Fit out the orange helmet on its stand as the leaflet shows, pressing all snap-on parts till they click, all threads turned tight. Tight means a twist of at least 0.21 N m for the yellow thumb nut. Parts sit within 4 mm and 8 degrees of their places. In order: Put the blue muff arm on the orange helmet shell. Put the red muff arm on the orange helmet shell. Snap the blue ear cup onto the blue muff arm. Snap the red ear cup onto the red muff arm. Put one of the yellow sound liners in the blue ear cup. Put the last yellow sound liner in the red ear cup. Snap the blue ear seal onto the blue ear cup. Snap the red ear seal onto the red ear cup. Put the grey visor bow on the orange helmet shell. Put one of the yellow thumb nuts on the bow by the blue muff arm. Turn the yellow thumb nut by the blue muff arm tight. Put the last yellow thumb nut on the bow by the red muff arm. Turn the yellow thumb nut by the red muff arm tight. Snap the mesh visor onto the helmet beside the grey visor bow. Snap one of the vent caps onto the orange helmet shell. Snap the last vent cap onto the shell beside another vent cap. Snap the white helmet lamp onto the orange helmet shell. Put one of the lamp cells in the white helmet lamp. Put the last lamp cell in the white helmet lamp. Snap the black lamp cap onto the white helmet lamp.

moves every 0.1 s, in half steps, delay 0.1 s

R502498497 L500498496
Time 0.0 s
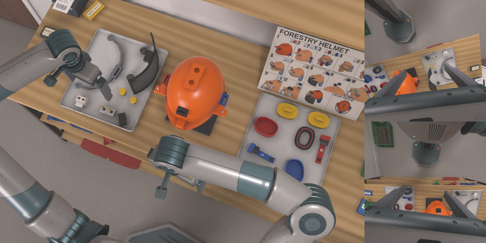C571 R483801306500600500413500549128e560749275 L412805378500600500413500549128e344746327

hold
L498498496
L492498498
L486498497
L477498496e484506491
L468500496501500498500e479508488
L462502494e472510484
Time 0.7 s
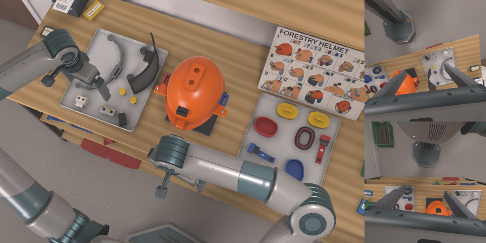C571 R483801306500600500413500549128e560749275 L409805378500600500413500549128e341747325

L455504495e467514481
L449506492501500498500e463518479
L443510491501502498500e458522476
L440512489501502498500e454528476
L437516490500504496500e452532475
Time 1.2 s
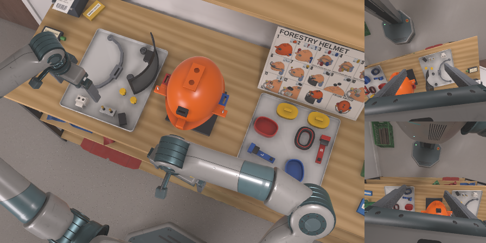C571 R483801306500600500413500549128e560749275 L400807377502600500413502549128e333751321

L434520486e448538475
L435526484498504495500e448542475
L436530482498506495500e446548474
L437536481497508494500e447554477
L440542480497510494500e447560479
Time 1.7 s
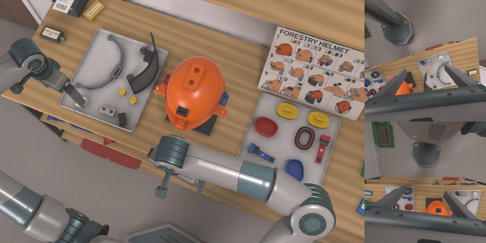C571 R483801306500600500413500549128e560749275 L387812375506600500414505551128e322760315

L446548478497512494500e449564480
L453554478497514494500e452570484
L461558476496518491500e454574488
L471562474496520491500
L479564477496524491500
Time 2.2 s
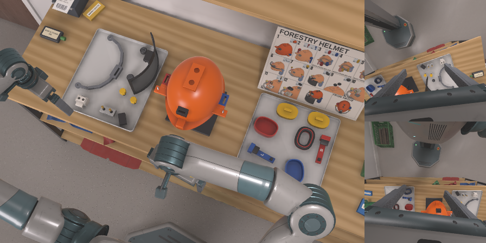C571 R483801306500600500413500549128e560749275 L377822371512599497420511559128e312774311

L489568475496526491500
L499568477496528491500e477586512
L510568478496530491500e482590520
L521566480498534492500e489592528
L530564480499536490500e496586532
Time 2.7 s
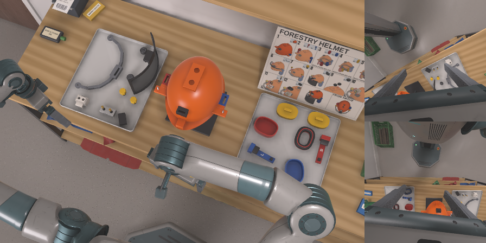C571 R483801306500600500413500549128e560749275 L376835367518598492433518572128e307791313

L538560482500538491500e503584539
L545556482500540491500e509584544
R500500496 L551550483501542494500e517576551
L557546484503544495500e523570557
L561540486505546496500e531562559
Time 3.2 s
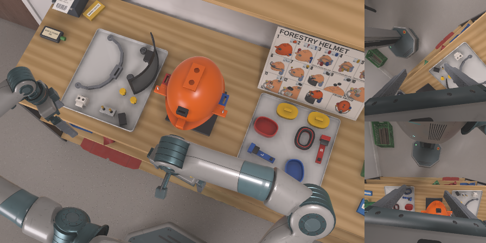C571 R482801306500600500413500549128e560749275 L383847364521597487455521587128e308805320

L564534488506546497500e535558561
L564528488508546498500e539548561
Re498496503 L564524488508546498500e542538560
Re496498502 L564518488510546499500e543528559
Re497504501 L563512490511546501500e547520559
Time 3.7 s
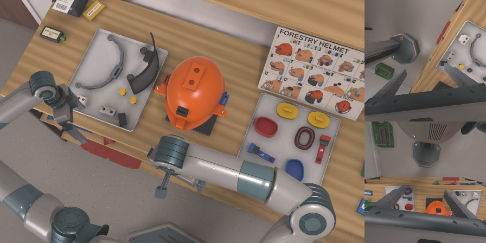C571 R482801306500600500413500549128e560749275 L395854362518597485484518597128e315814331

L560508491512546502500e549512560
L556504490511544504500e548506557
L552500490511540504500e547500552
L547498490511538504500e546494549
L543496492513536505500e543490545
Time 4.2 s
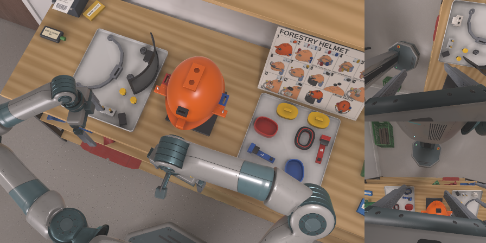C571 R483801306500600500413500549128e560748275 L407856361512599488513511599128e324816342

Re496502502 L540494495512534507500e542486540
L535494495512532507500e544482536
L531492494510530506500e540480532
L526492494510526506500e533484528
L524490495510524506500e532482525
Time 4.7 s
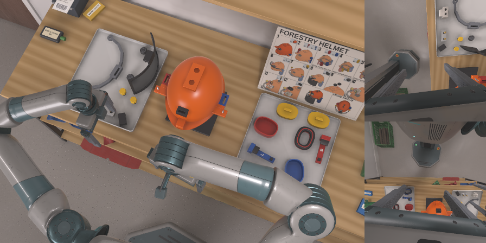C571 R483801306500600500413500549128e560749275 L414855361506600494535504594128e331812349

L521492496509520505500e529482521
L518492496508518507500e521482519
L513492498506514506500
L511492497505512503500
L508494498503508502500
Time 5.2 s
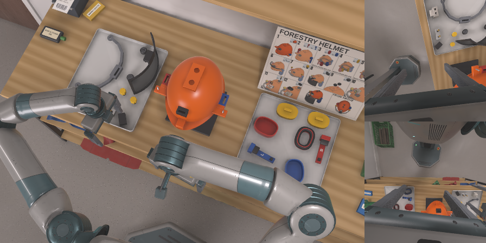C571 R482801306500600500413500549128e560749275 L417854361501600498546501589128e336809353

hold
L502496497502502501500
L502498497
hold
hold
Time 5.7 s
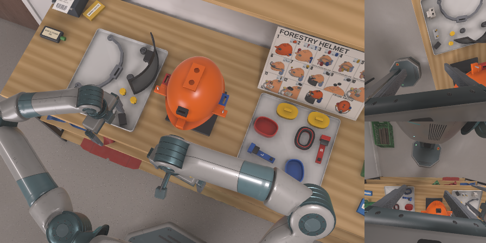C571 R482801306500600500413500549128e560749275 L418853361500600500549500587128e337809353

hold
hold
L501496494
hold
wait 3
B502497501
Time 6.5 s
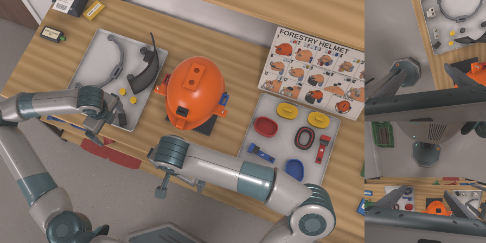C571 R482801306500600500413500549128e560749275 L418853360500600500549500587128e337809354

B507490506
B515480512
B523469518
B529460523
B534453527
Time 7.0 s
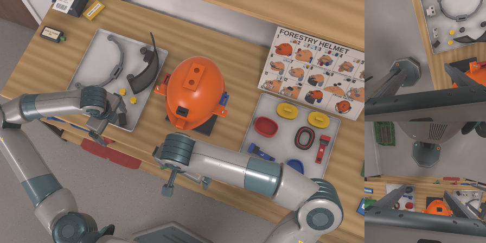C571 R491801309500600500411500545128e573749282 L424853360501600500545500589128e346809351

L502496497 B538449529
B539448530
B538450529
B535453527
B530459524
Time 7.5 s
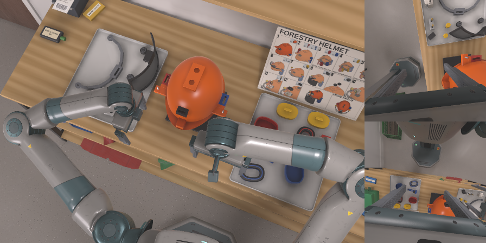C571 R515801319500600500407500536128e598748301 L443853363500600500535500594128e365809344

B524467519
B517477513
B509488507
hold
hold
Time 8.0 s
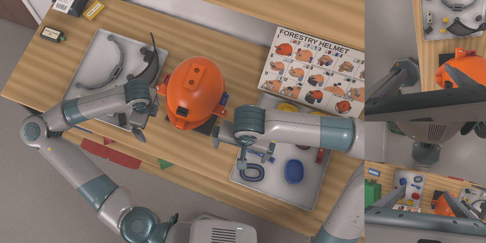C571 R526801324500600500405500531128e607748309 L452853365500600500531500595128e373809342

hold
hold
hold
hold
hold
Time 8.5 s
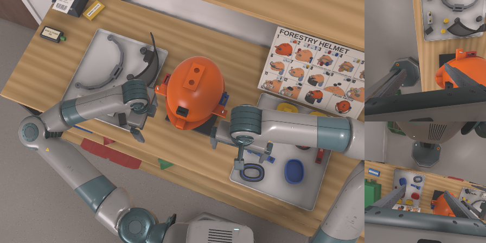C571 R525801324500600500405500531128e607749309 L452853365500600500531500595128e373809342

hold
hold
hold
hold
R505504498500502500460
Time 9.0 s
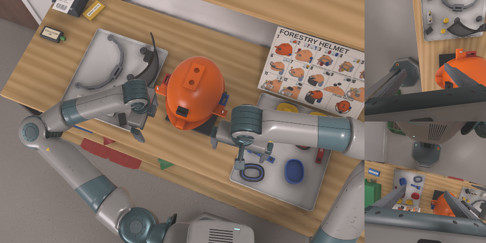C571 R525801324500600500405500531128e607749309 L451853365500600500531500595128e373809342

R515536506500516500460
R526574515500532500460
R539614524500552500460e541540509
R549638532501568498467e545546509
R554650535501578498500e545548509
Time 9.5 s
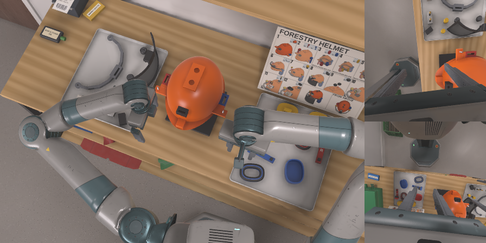C571 R529812327500600500412501547035e612753310 L451853365500600500531500595128e373809342

R555654533501584498500e541550512
R555656533503584499500e541554514
R555658533503584499500e537558516
R556658534502584501500e533564519
R554658535502584501500e531568522
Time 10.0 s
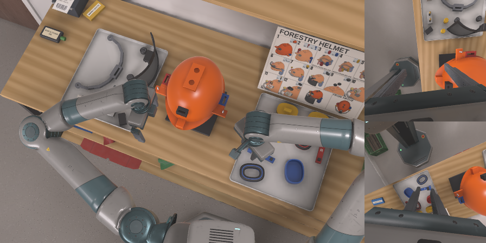C571 R539843335501600500450501587034e620764313 L451853365500600500531500595128e373809342

R554658535502584501500e528572523
R554658535502584501500
R553658537502584501500
R553656537502584501500
R551654536503580499500e518592524
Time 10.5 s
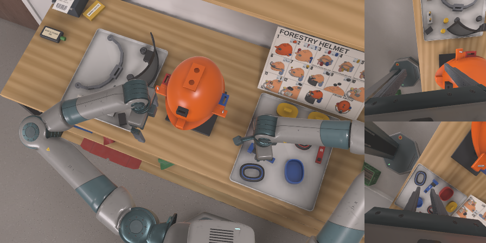C571 R549874343500600499505501600034e625779318 L451853365500600500531500595128e373809342

R549646535503572499500e516588521
R542628531504560500500e514580515
R534604526502546501500e512568511
R523568516502528501500
hold
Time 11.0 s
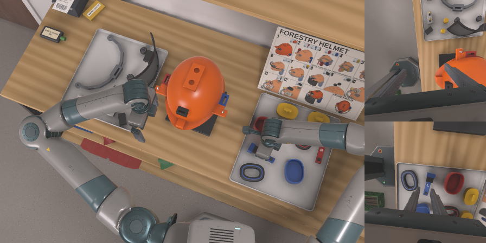C571 R557900349500600499546501589034e627794321 L451853365500600500531500595128e373809342

R506512501503506499500
hold
hold
hold
R502534501
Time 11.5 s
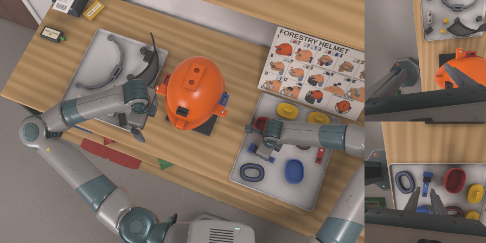C571 R558903350500600500550500586034e627795321 L451853365500600500531500595128e373809342

R504568505500502500500
R503588502
R503584502
R503558499
R501534498
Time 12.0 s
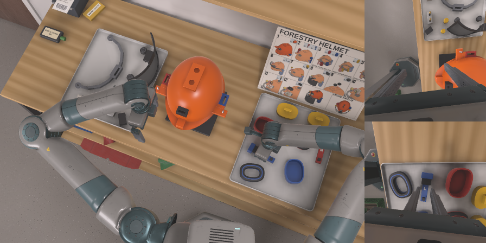C571 R559915351500600500551500586034e626805324 L451853365500600500531500595128e373809342

hold
hold
hold
R501500498500500500483
hold
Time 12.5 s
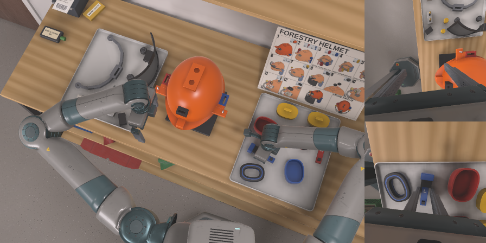C571 R559918351500600500551500586034e626807324 L451853365500600500531500595128e373809342

hold
R502498497500500500493
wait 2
R501498498502500501504
R501494498 L506496497500504500460
R501476498e498480499 L532486495502528497460
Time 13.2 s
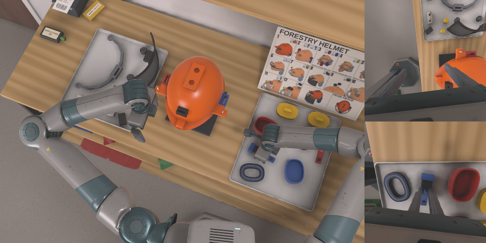C571 R559918351500600500551500586021e626807324 L451853365500600500531500595128e373809342

R499452497499498502500 L565474495505556491460
R490430497489484512500 L597462495510586487460
R478414499479470525500 L616454494512606486460
R461396503470456541500 L628450492517618487500
R447380509468446553500 L634448491520622486500
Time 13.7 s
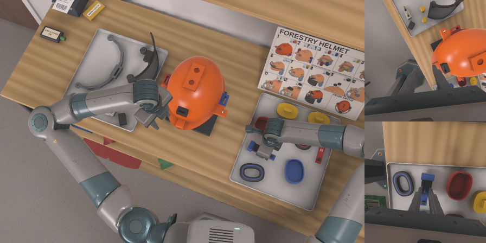C571 R556906351491599491540512591021e629801321 L468847364508600504575492566048e383807352

R433368513467440562500 L637448490523624488500e597484568
R424362517470438570500 L638450488525624489500e603482565
R417362522472438578500 L635450489528624491500
R415366525475438585500 L634450491533624491500
R413370529480440592500 L628454492533618494500
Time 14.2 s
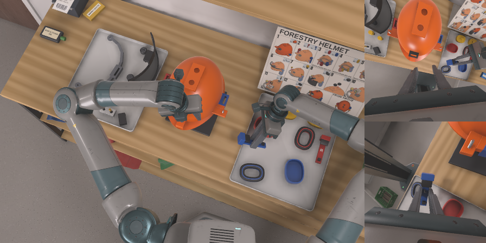C571 R542881355459583461490538592021e629810322 L494837364520598509597481487048e403803365

R413376531484444597500 L621458493533612494500
R415382532488450599500 L605462493530594496500
R417388533492458596500 L590468496525576496500
R425402531494468584500 L560476495518550496500
R436418528496478569500
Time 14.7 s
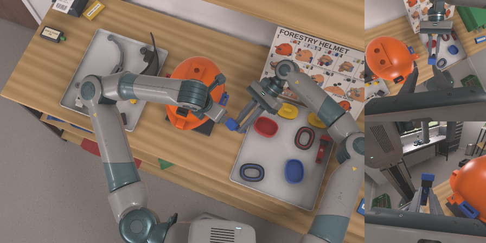C571 R526858362436544437440523577021e613827331 L514830363528595512570488430048e421802372

R455444518498488545500
hold
L502498497
hold
hold
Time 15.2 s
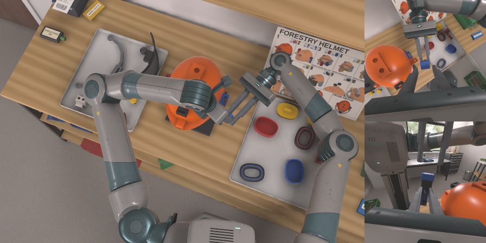C571 R520851364432530433433511573021e605831333 L516830363530595512567489427048e422802373

hold
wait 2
R500498496
R501496494
hold
hold
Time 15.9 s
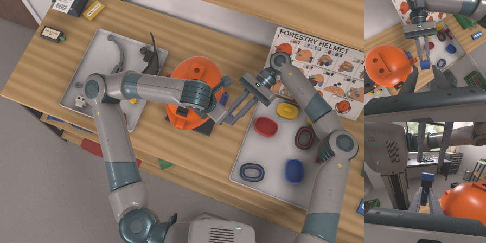C571 R520851364432530433433512573021e606831333 L516830363530595512567488427048e422802373

hold
L509518500
L518536505
L521550507502500501500
L519548506
L514536503
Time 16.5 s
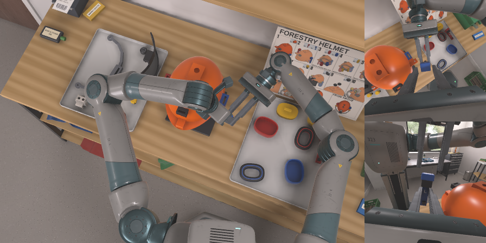C571 R520851364432530433433512573021e606831333 L518835365530595513567489427048e423806374

L510522499
hold
hold
hold
L501498498500500500483
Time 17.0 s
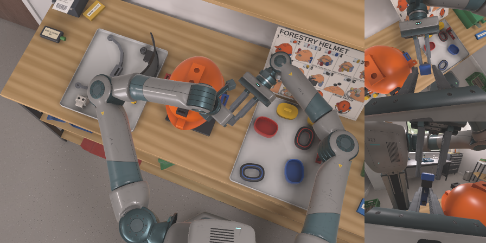C571 R520851364432530433433512573021e606831333 L519839365530595513567489427048e424808374

hold
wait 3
L501498498500500500494
hold
hold
R500498496502498501513
